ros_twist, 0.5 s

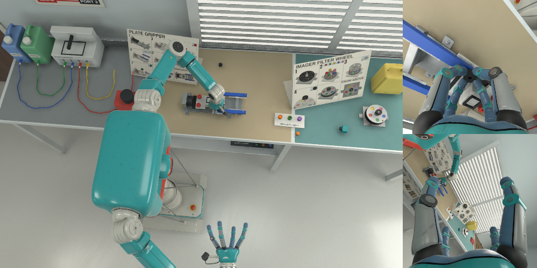R 419 -233 532, -10 99 -7, 92 12 37, 126, tips 0 -73 123, 72 0 123, 0 72 123, -72 0 123. L 317 436 81, 0 0 -100, -13 -99 0, 18, tips 0 16 123, 15 0 123, 0 -15 123, -16 0 123. Base. Camera 408 -314 1814, -9 32 -94, 99 10 -6

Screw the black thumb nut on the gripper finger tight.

right_twist: {linear: {x: 0.000, y: 0.000, z: 0.000}, angular: {x: 0.00, y: 0.00, z: 0.00}}
right_gripper: {position: 0.126}
right_thumb: {thumb_x: 0.000, thumb_y: 0.000, thumb_z: 0.000}
right_index: {index_x: 0.000, index_y: 0.000, index_z: 0.000}
right_middle: {middle_x: 0.000, middle_y: 0.000, middle_z: 0.000}
right_ring: {ring_x: 0.000, ring_y: 0.000, ring_z: 0.000}
left_twist: {linear: {x: -0.001, y: -0.001, z: 0.001}, angular: {x: 0.00, y: 0.00, z: 0.00}}
left_gripper: {position: 0.029}
left_thumb: {thumb_x: 0.000, thumb_y: 0.030, thumb_z: 0.010}
left_index: {index_x: 0.039, index_y: 0.000, index_z: 0.014}
left_middle: {middle_x: -0.001, middle_y: -0.036, middle_z: 0.014}
left_ring: {ring_x: -0.036, ring_y: 0.000, ring_z: 0.013}
cmd_vel: {linear: {x: 0.000, y: 0.000}, angular: {z: 0.000}}
